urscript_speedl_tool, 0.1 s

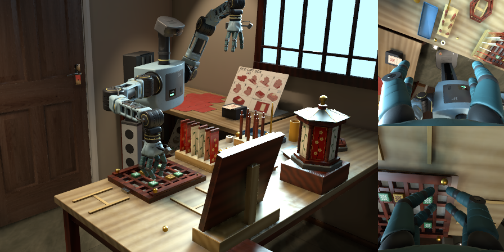R -127 663 1472, 1 100 0, -66 1 -75, 20, tips 19 -19 131, 19 17 131, -19 16 131, -19 -17 131. L 234 262 2144, 0 100 0, -44 0 -90, 112, tips 19 66 131, 19 -66 131, -19 -66 131, -19 66 131. Base. Camera 765, 0 30 95, 100 -2 0

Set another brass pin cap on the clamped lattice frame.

speedl(in_tool([-0.001, -0.194, -0.216, -0.02, 0.01, -0.70]), a=5) # right
rq_move(196) # right
set_thumb([0.000, 0.000, 0.000]) # right
set_index([0.000, 0.000, 0.000]) # right
set_middle([0.000, 0.000, 0.000]) # right
set_ring([0.000, 0.000, 0.000]) # right
speedl(in_tool([-0.004, -0.004, -0.001, 0.00, 0.00, 0.00]), a=5) # left
rq_move(0) # left
set_thumb([0.000, 0.000, 0.000]) # left
set_index([0.000, 0.000, 0.000]) # left
set_middle([0.000, 0.000, 0.000]) # left
set_ring([0.000, 0.000, 0.000]) # left
set_base([0.000, 0.000, 0.00])
